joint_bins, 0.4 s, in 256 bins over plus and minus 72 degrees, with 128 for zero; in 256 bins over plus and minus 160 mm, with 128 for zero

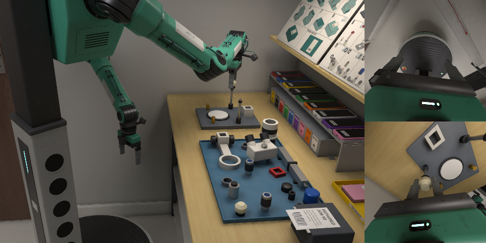R joints 51 9 -41 56 37 -95 91, 722 -139 939, -1 1 -100, -90 -44 1, 32. L joints 38 18 -115 87 33 -59 99, 268 47 651, 0 0 -100, 0 -100 0, 110. Torso joints 812. Base. Camera -518 -1132 1494, 62 66 -43, 73 -68 2

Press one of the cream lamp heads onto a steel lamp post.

127 128 128 130 128 127 129 0 128 128 128 128 127 128 129 255 129 128 128 128
